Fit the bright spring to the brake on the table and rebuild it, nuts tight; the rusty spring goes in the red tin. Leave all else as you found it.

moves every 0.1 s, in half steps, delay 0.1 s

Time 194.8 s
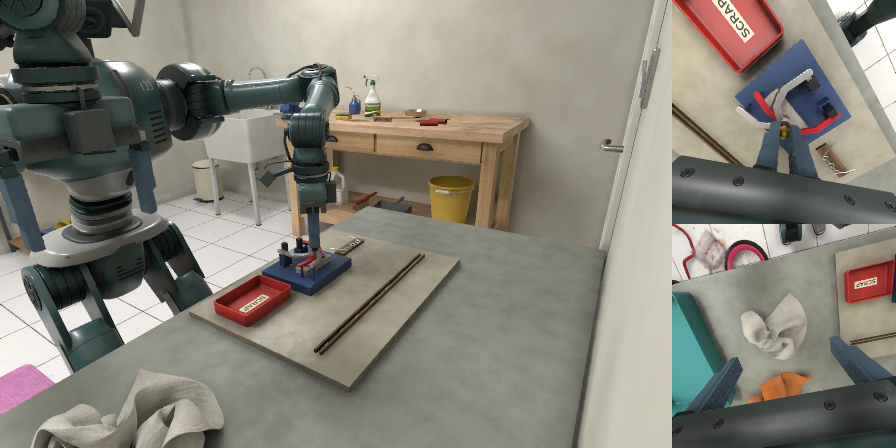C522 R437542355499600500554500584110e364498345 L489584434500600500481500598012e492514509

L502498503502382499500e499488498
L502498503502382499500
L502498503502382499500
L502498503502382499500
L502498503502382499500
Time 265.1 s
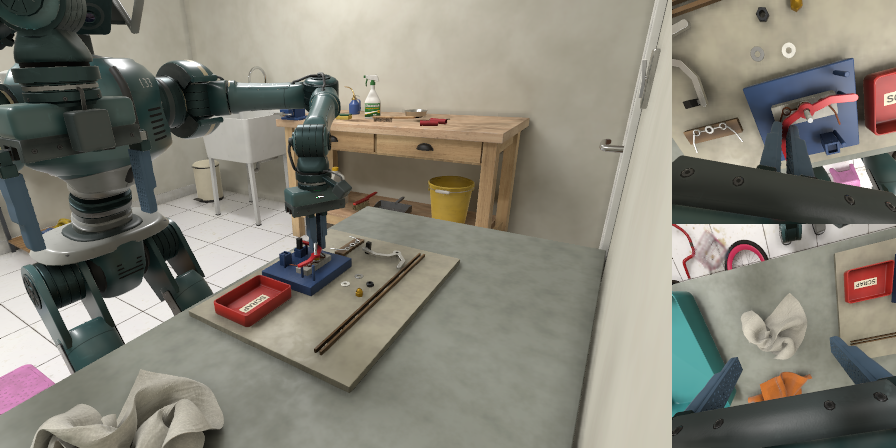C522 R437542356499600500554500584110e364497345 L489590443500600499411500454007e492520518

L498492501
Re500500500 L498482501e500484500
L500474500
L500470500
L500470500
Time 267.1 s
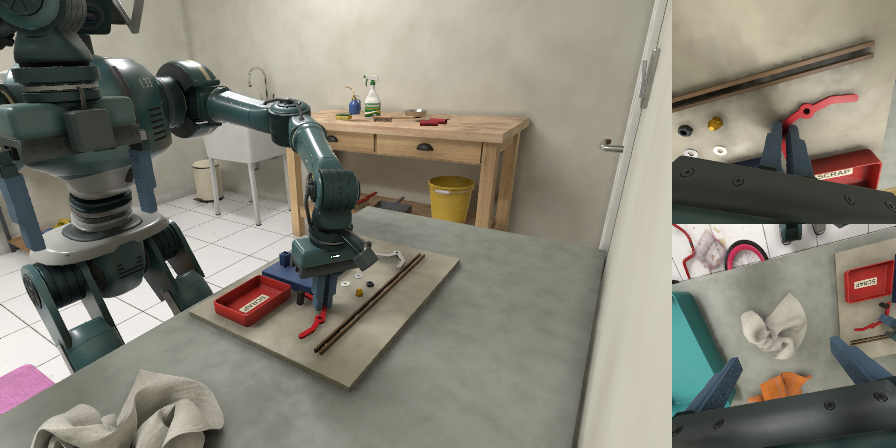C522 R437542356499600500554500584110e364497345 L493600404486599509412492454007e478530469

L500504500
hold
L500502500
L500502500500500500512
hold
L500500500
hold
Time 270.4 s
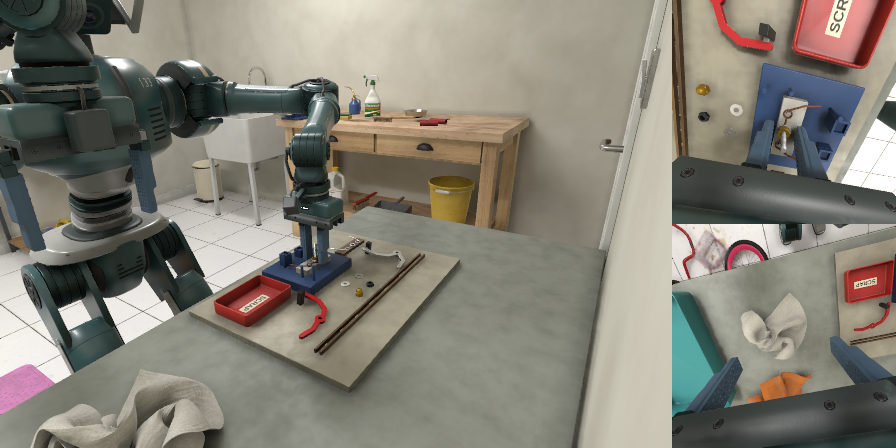C522 R437542356499600500554500584110e364497345 L489593434500600500418500557026e492522508

hold
L500500500
hold
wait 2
L500496500
L500492500
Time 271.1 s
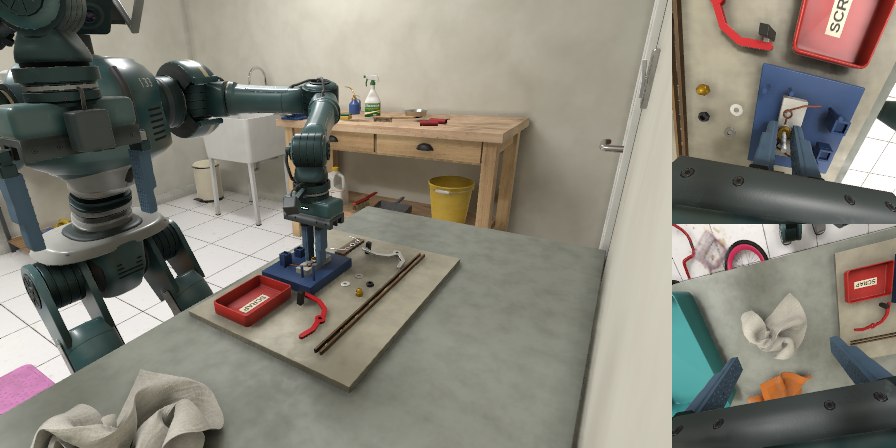C522 R437542356499600500554500584110e364497345 L489592434500600500418500557017e492522508

L500480500
L500468500
L500462500
L500464500
L500468500
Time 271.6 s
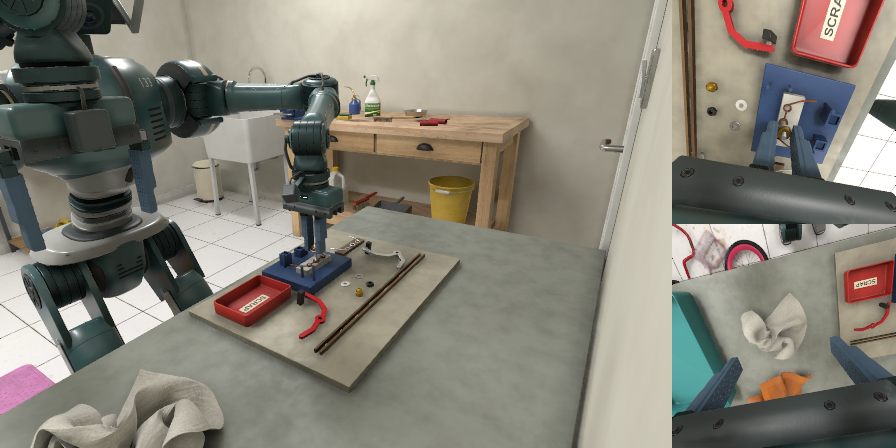C522 R437542356499600500554500584110e364497345 L489586434500600500418500557017e492520509

L504470495
L517476469
L530488441
L538524425
L539562427
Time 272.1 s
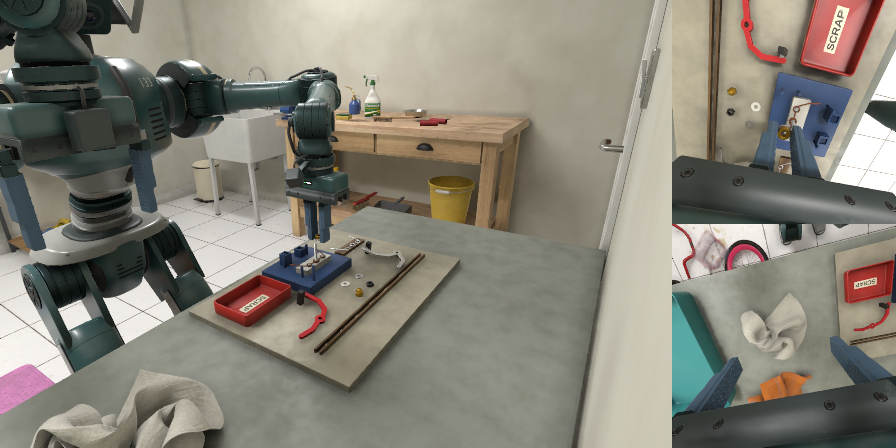C522 R437542356499600500554500584110e364497345 L492579428499600500418499557017e491517503

L530586447
L515590471
L507572490
L503548498
L500524500
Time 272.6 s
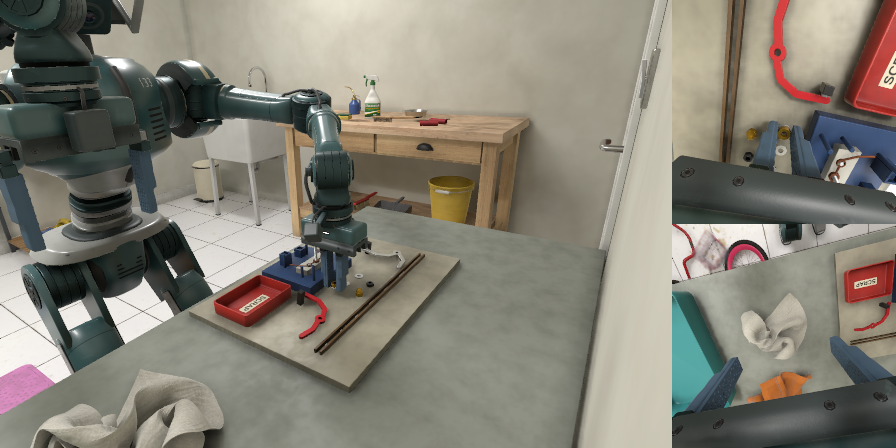C522 R437542356499600500554500584110e364497345 L499599416499600500417499556017e488528488

hold
hold
L498504501500500500510
L498504501500500500509
hold
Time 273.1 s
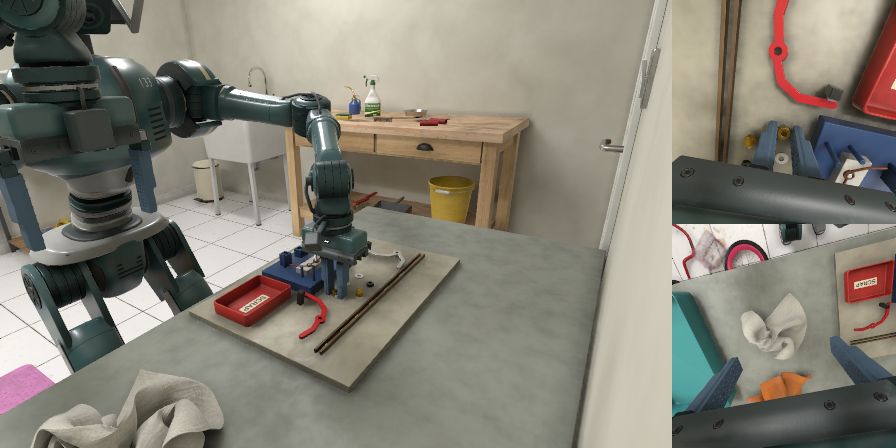C522 R437542356500600500554500584110e364497345 L498601416500600500418500557022e488529488

hold
hold
hold
L502490499
L501468502503500500497
L494432512e508456514
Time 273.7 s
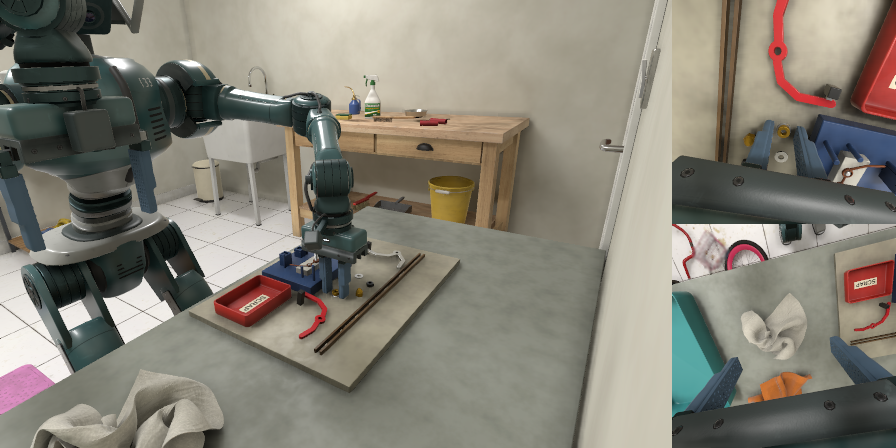C522 R438542356499600500554500584110e364497345 L499600416500600500418500557023e488529489

L485408527500500500500
L471418558
L457446581
L459474575
L470494553
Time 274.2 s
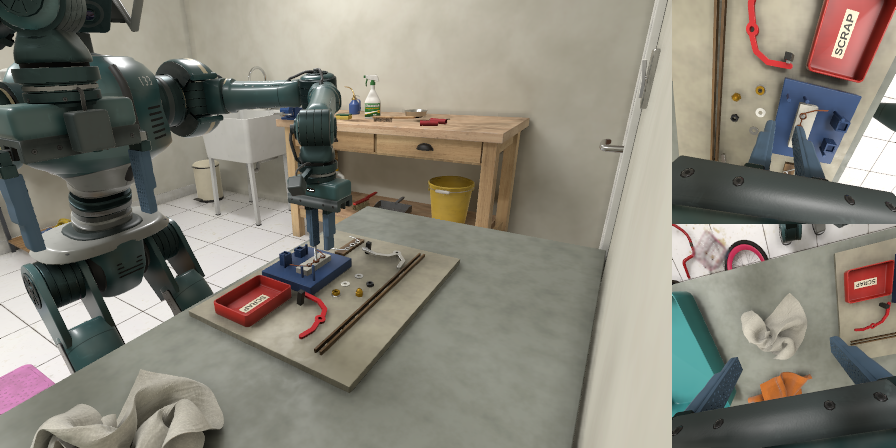C522 R437542356499600500554500584110e364496345 L491581429500600500418500557022e491518502

L485502527
L496502508
hold
hold
L500516500
L500532500500502500500
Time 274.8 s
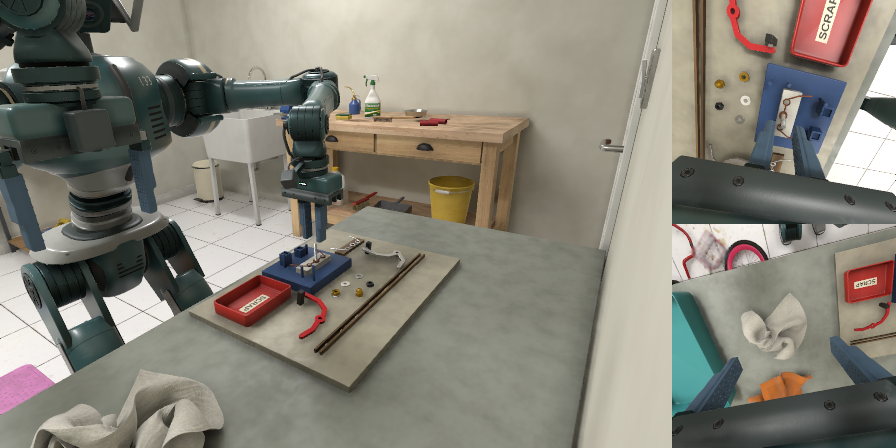C522 R437542356499600500554500584110e364496345 L489581434500600500418500557022e492517509

L500546500
L502550499500502500500
L501542502
L500526500
L500512500
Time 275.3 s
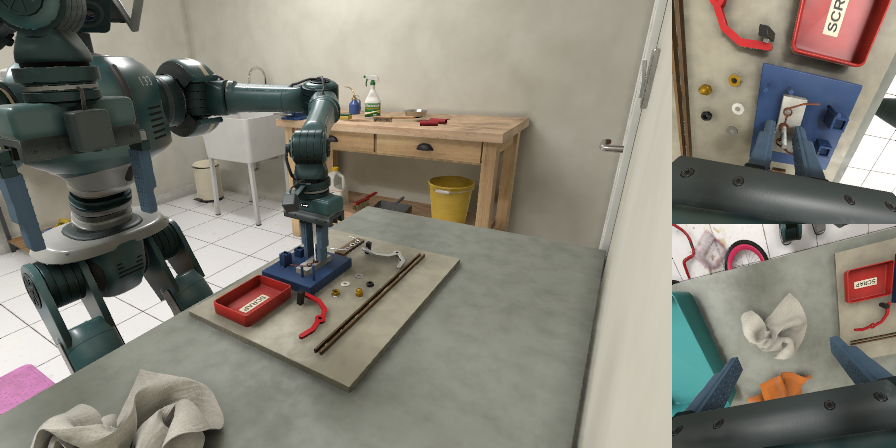C522 R437542356499600500554500584110e364496345 L489592434500600500418500558022e492522508

L500504500
L500502500500500500484
hold
hold
hold
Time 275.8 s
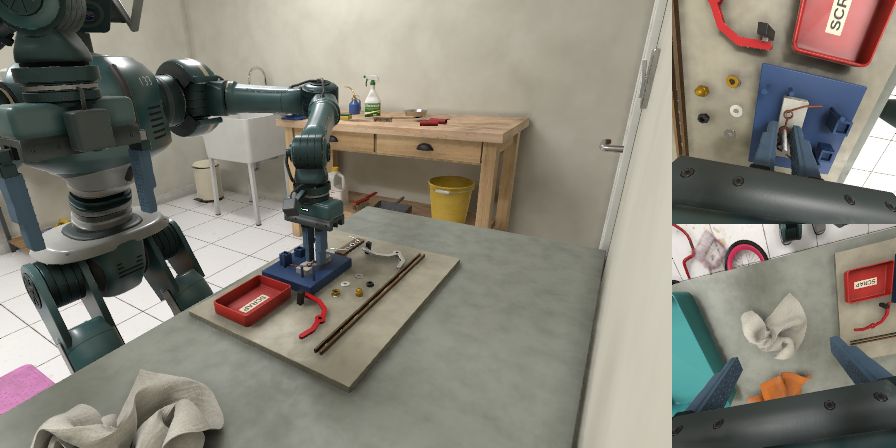C522 R437542356499600500554500584110e364496345 L489593434500600500418500558013e492523508

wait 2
L498498501
L498490501
L500476500
L500464500
L500458500
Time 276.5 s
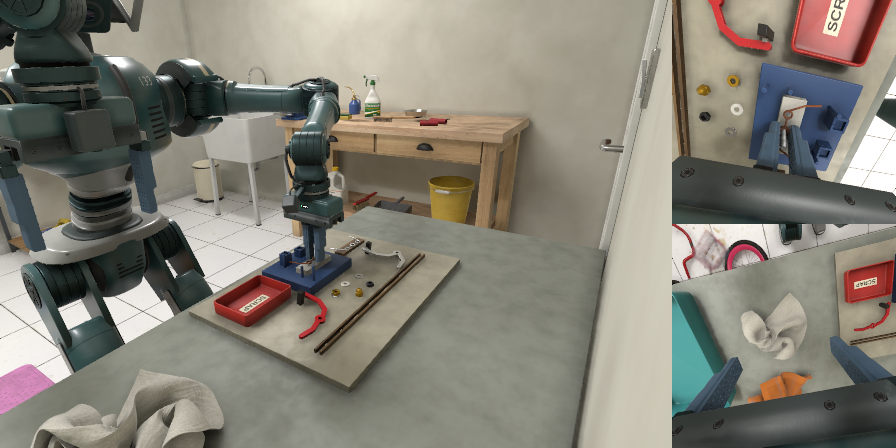C522 R437542356499600500554500584110e364496345 L489591434500600500418500558012e492522508

L500458500
L500464500
L496470495
L479472476e497480477
L459476453
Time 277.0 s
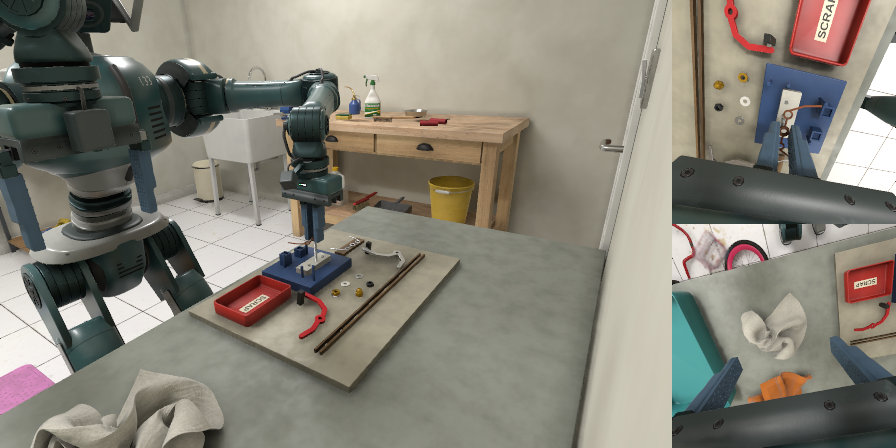C522 R437542356499600500554500584110e364496345 L489581434500600500418500558012e492517509

L440488432499500498500
L428504419497500500500
L425524419
L431540427
L450556445497500500500
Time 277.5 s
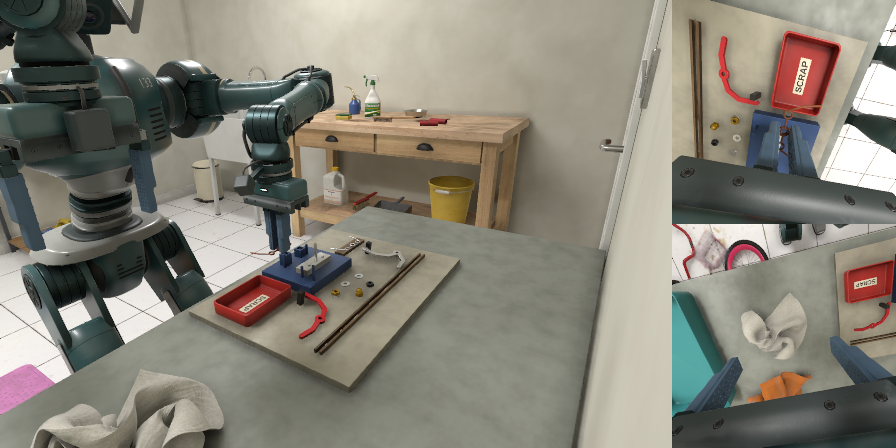C522 R437542356499600500554500584110e364497345 L472580416500600500418500558012e488516490

L469562466
L486548485
L498526497
L500510500
hold
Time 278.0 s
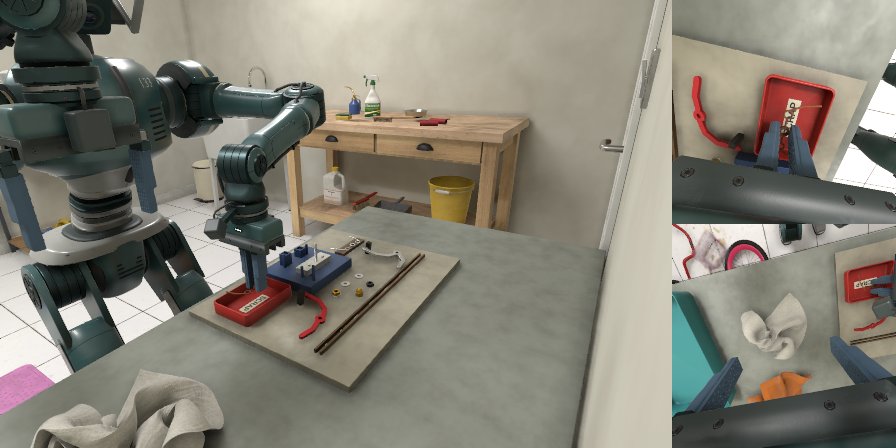C522 R438542356499600500554500584110e364497345 L464592408500600499418501558012e485524480

hold
hold
L499518498
L498538497499500498500
L498540497
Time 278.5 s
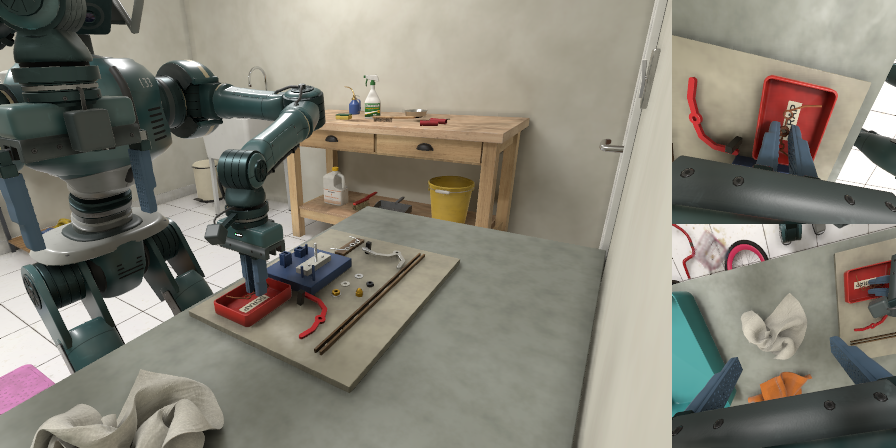C522 R437542356499600500554500584110e364497345 L464595408500600498418501558012e484525480

L499530498
L500514500
hold
hold
L500500500
L500498500500500500510
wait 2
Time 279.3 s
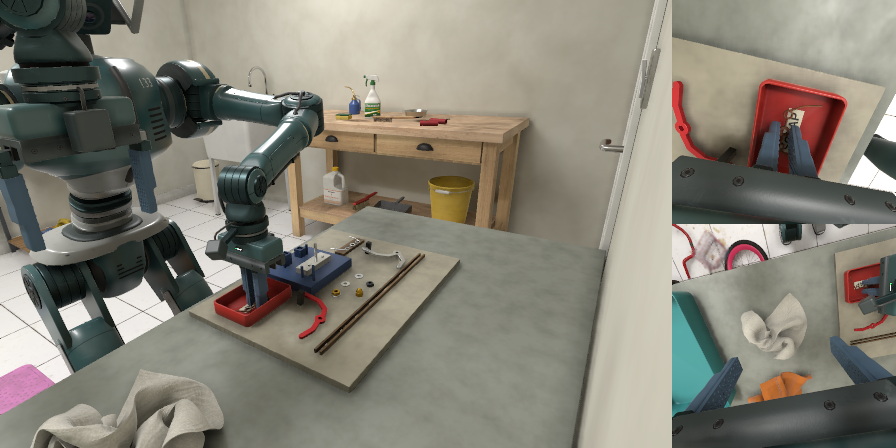C522 R437542356499600500554500584110e364497345 L464600407501600498418502558012e484528479

hold
hold
hold
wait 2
L500494500
L501486502
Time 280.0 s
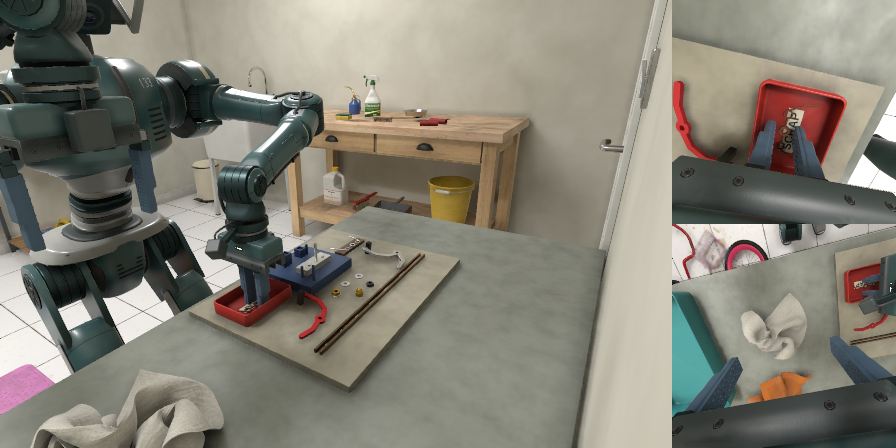C522 R437542356499600500554500584110e364497345 L464600407501600498418502558022e484528479

L505464506
L511442514
L528432536501498502500
Re500500500 L546436560e526456566
L557452577
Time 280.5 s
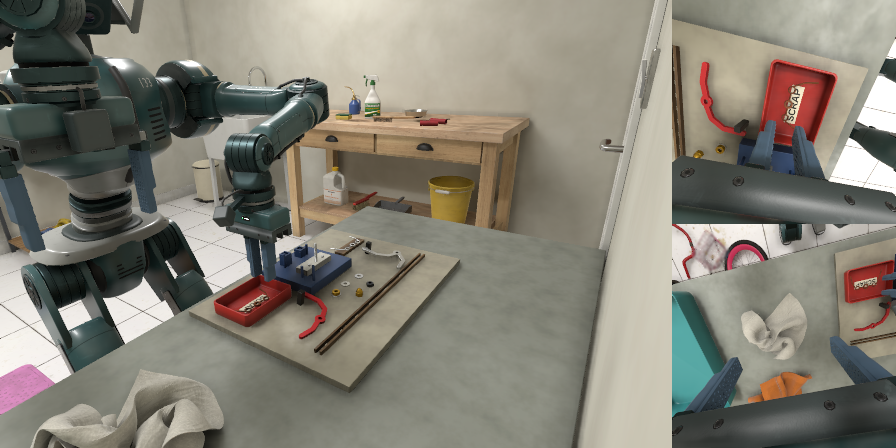C522 R437542355500600500554500584110e364497345 L468587413500600498418501557022e487521484

L563470585
L566486588503500500500
L567498590
L567510590
L566520588
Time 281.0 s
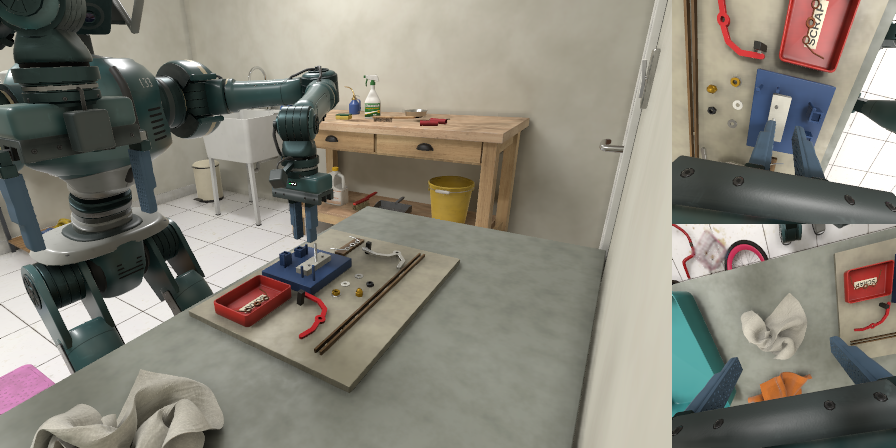C522 R437542356500600500554500584110e364497345 L486581437500600499418501557022e492516509

L566528586
L565532584503498500500
L558536579
L551536569e489508551
L539530551e491502535
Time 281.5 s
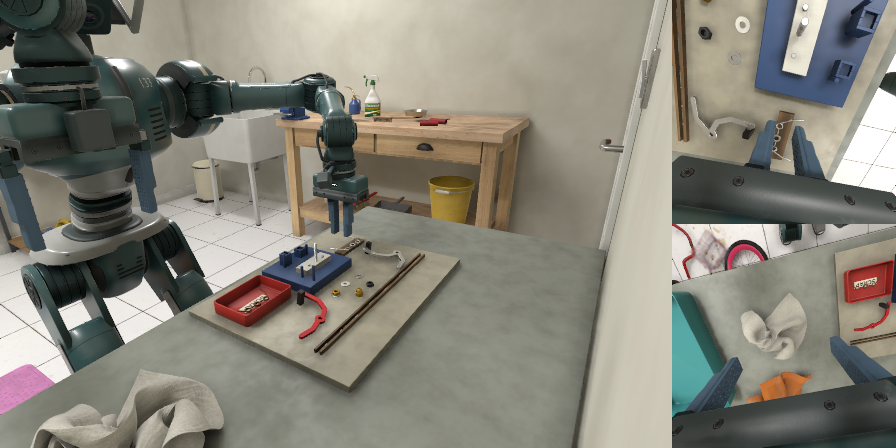C522 R437542356500600500554500584110e364497345 L503590459500600500417500556022e490520531

L524520532
L511510514
L504504505
hold
hold
L499514498
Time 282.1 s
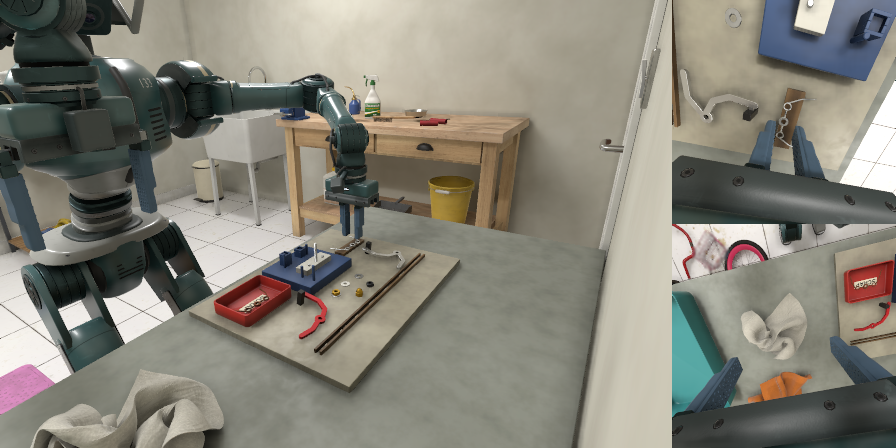C522 R437542356499600500554500584110e364497345 L508593465500600500417500556022e489521536

L500528497
L500530497
L500524500
L498514501
hold
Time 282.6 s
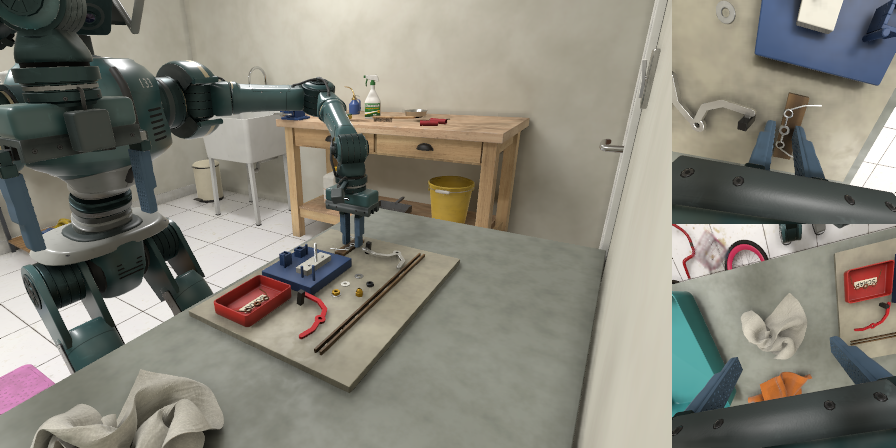C522 R437542356499600500554500584110e364497345 L508599465500600500417500556022e489523535

L500502500500502500485
hold
L502502499500500500500
hold
L500502500
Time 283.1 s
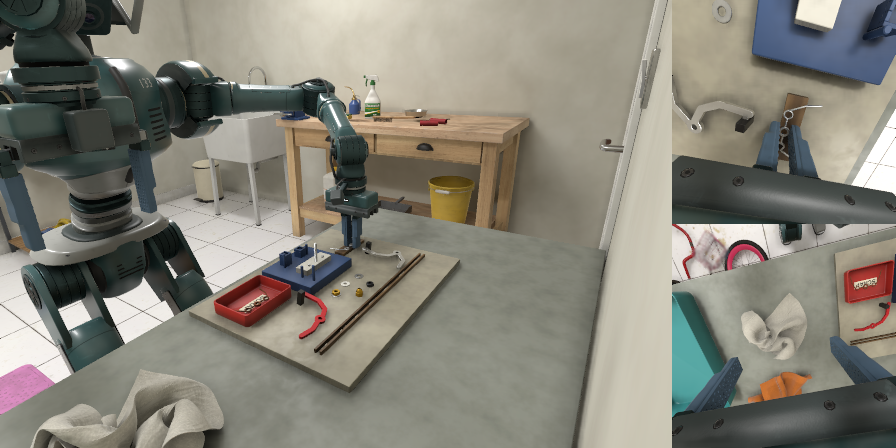C522 R437542356500600500554500584110e364497345 L508599465500600500418500557012e489523535

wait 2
L500488500
L499470498
L492440486
L481422469
L466424443
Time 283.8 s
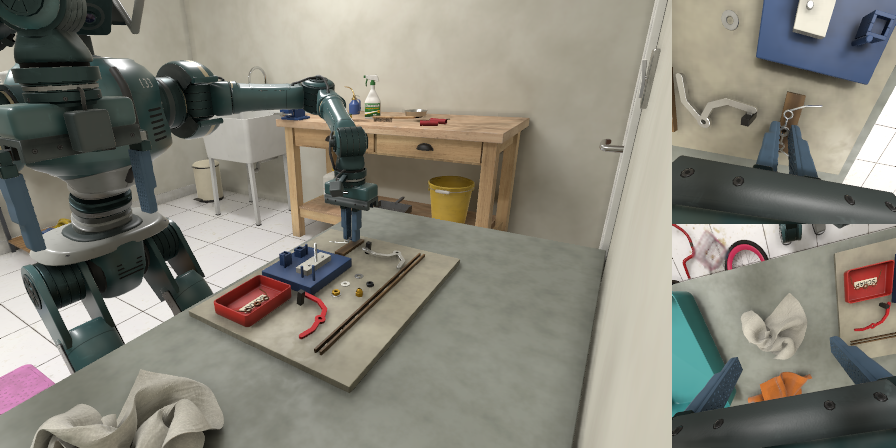C522 R438542356499600500554500584110e364497345 L508595465500600500418500557012e489521535

L453442423498500501500
L445462409497500500500e512478427
L442478406
L448498416
L460512435
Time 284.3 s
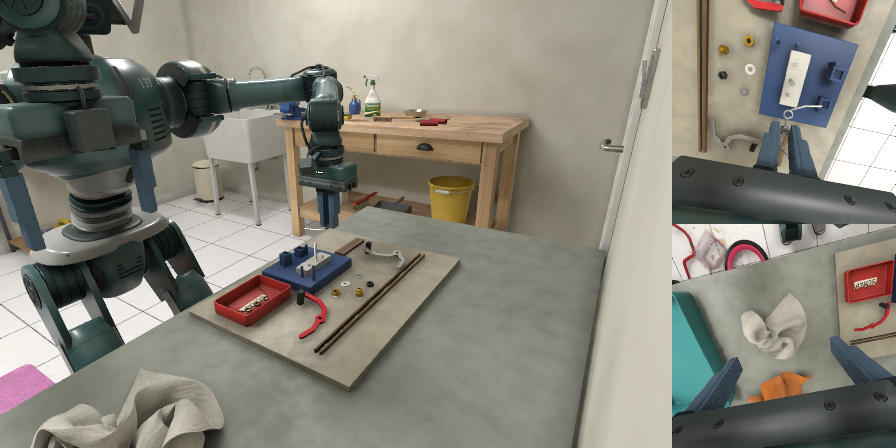C522 R437542356499600500554500584110e364497345 L494579443501600499418501557012e492515519

L478518464497500500500
L494516489
L500510500
hold
hold
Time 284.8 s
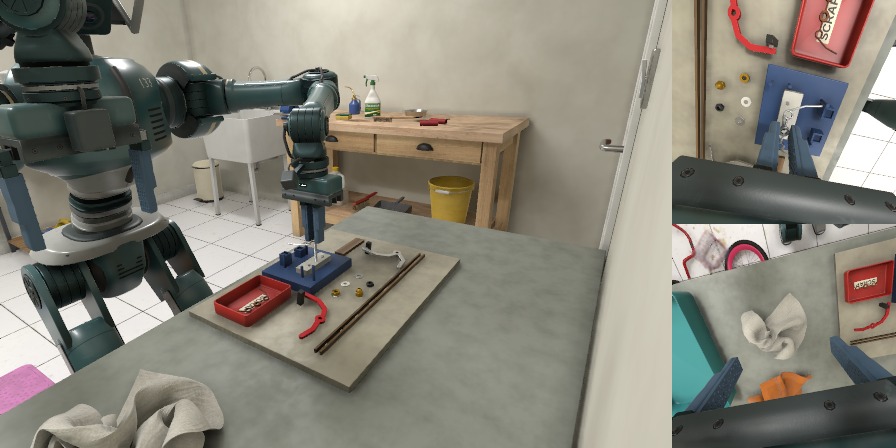C522 R438542356499600500554500584110e364497345 L489582434500600498418502557012e492517510

hold
L501504502499500498500
L501508502498500497500
L498510501
L500508500
L500508500
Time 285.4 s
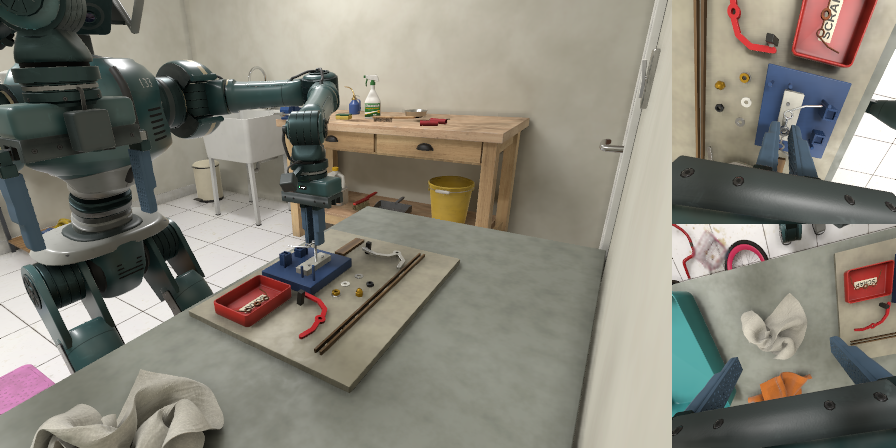C522 R437542356499600500554500584110e364497345 L489583434502600497418503557012e492518511

L500510500
L500512500
L500512500
L500512500
L500510500
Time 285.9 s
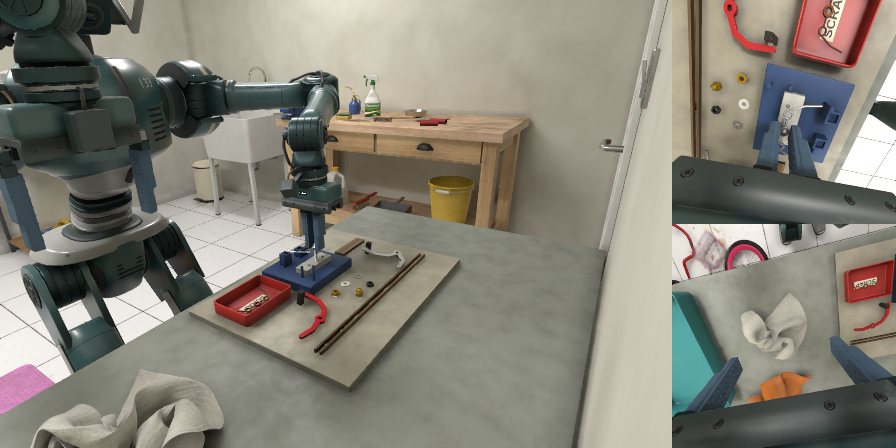C522 R437542356499600500554500584110e364497345 L489586434502600497418503557012e492519511

L500510500
L500510500
L500512500
L500512500
L500510500
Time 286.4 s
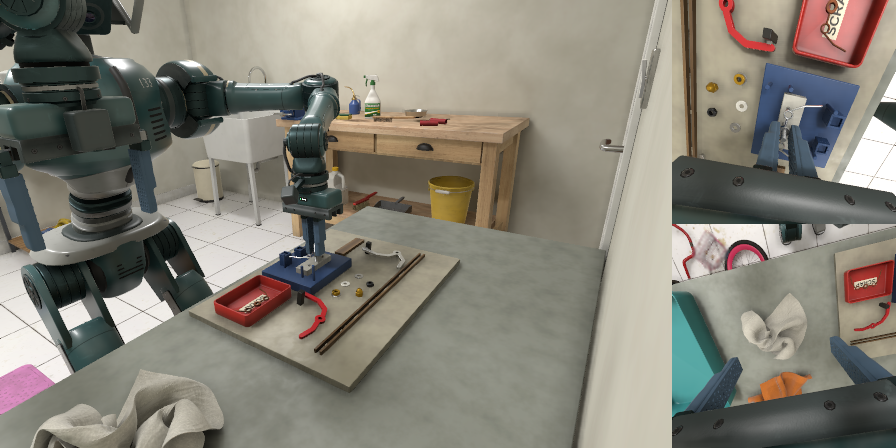C522 R437542356499600500554500584110e364497345 L489589434502600497418503557012e492520510

L500510500
L500510500
L500510500
L500510500
L500510500
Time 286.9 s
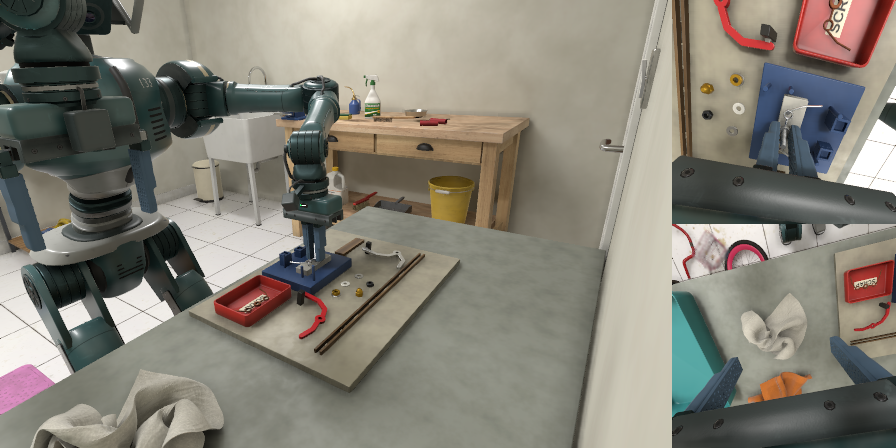C522 R437542356499600500554500584110e364497345 L489592434502600497418503557012e492522510

L500506500
hold
hold
hold
L501500502502500499510
hold
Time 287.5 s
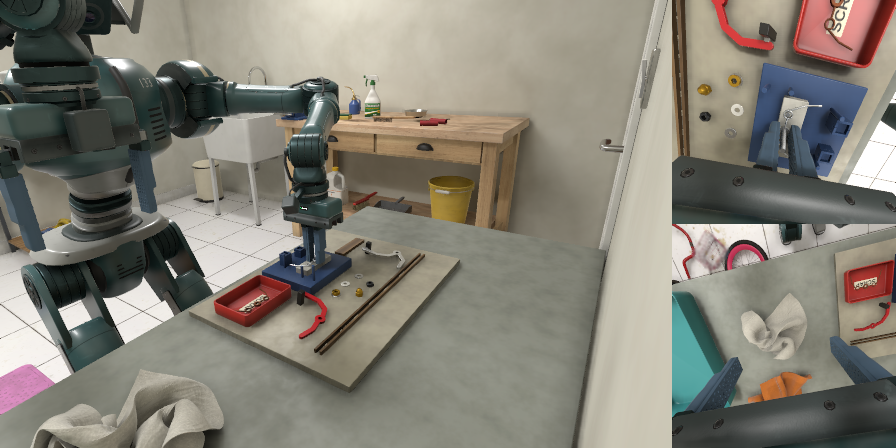C522 R437542356500600500554500584110e364497345 L489593434502600497418503557012e492522510

hold
hold
hold
hold
L499484498
L499466498
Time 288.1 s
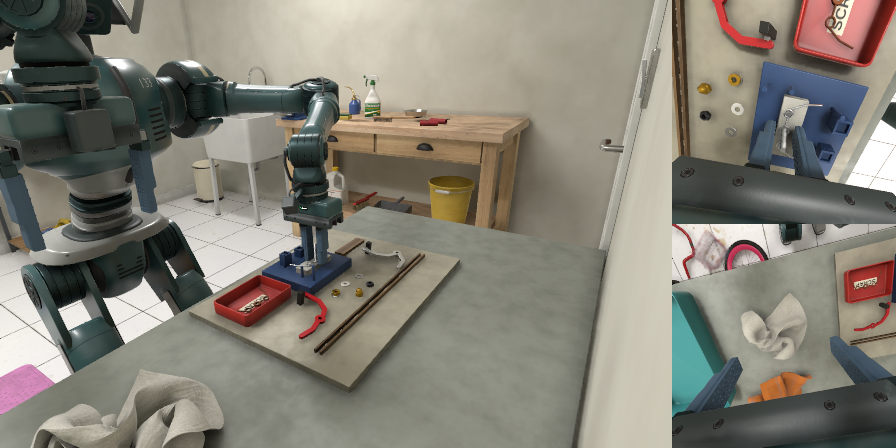C522 R437542356499600500554500584110e364497345 L489593435502600498418503557022e492522510

L500448500
L504444495500500500504
L521462461
L538490428501500502500
L542532420502500503500
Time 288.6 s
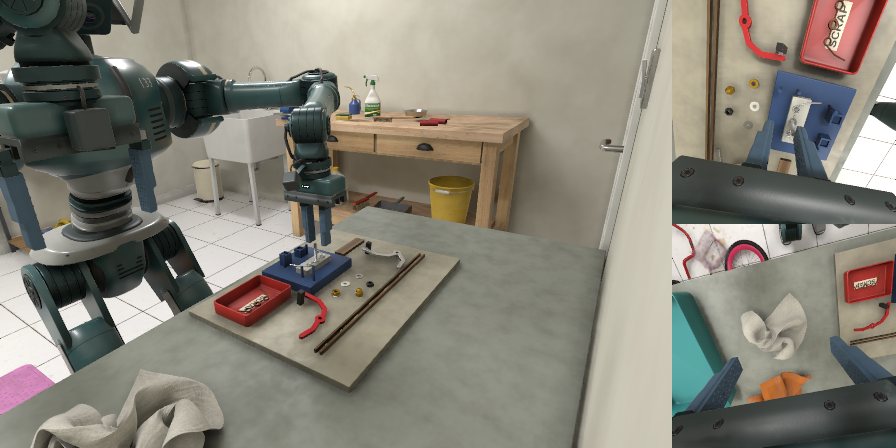C522 R437542356500600500554500584110e364497345 L492581429502600497418503557026e492517507

L538564431502500503500
L524568456503500500500
L511552479
L505528494500500500500
L502510499
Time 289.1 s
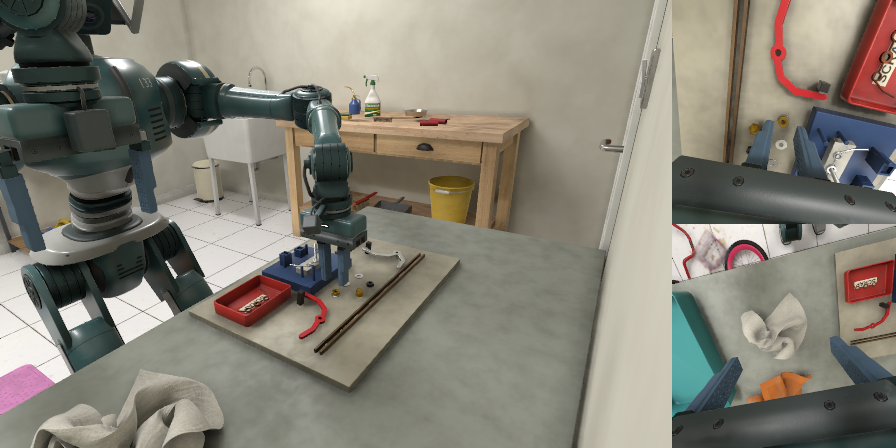C522 R437542356499600500554500584110e364497345 L499595416500600500418500557026e488525489

hold
hold
L500514500
L500528500
L500528500
